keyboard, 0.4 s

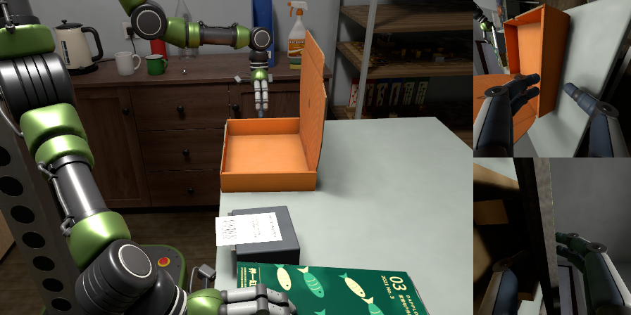R 50 453 319, 99 12 2, 12 -99 1, 9, tips 0 -15 143, 12 11 145, -12 11 145. L 60 464 1074, 0 61 -79, 0 79 61, 37, tips 0 27 145, 12 -27 146, -12 -27 146. Base. Camera 526, -2 51 86, 100 4 0

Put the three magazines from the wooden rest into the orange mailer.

R> r18 l12 x9
